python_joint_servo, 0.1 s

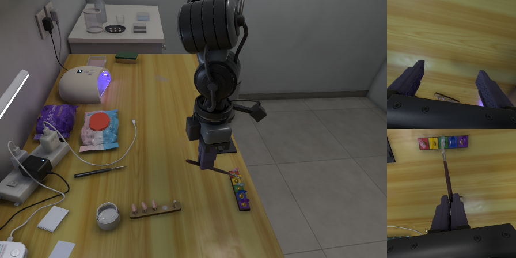R joints 76 38 -107 106 -69 -17 151, 396 -178 131, 0 0 -100, -10 99 0, 7. L joints -1 3 -14 107 3 -98 12, 434 167 115, 12 0 -99, 0 100 0, 94. Torso joints 497. Base. Camera 512 207 540, -16 -76 -63, -99 16 7
right.servo_j([1.330, 0.657, -1.864, 1.856, -1.196, -0.302, 2.640])
right.gripper.move(0.007)
left.servo_j([-0.021, 0.046, -0.250, 1.862, 0.048, -1.716, 0.206])
left.gripper.move(0.094)
torso.move(0.497)
base.move(0.000, 0.000, 0.000)

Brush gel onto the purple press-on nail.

right.servo_j([1.364, 0.552, -1.858, 1.714, -1.202, -0.228, 2.389])
right.gripper.move(0.008)
left.servo_j([-0.020, 0.045, -0.249, 1.862, 0.048, -1.716, 0.205])
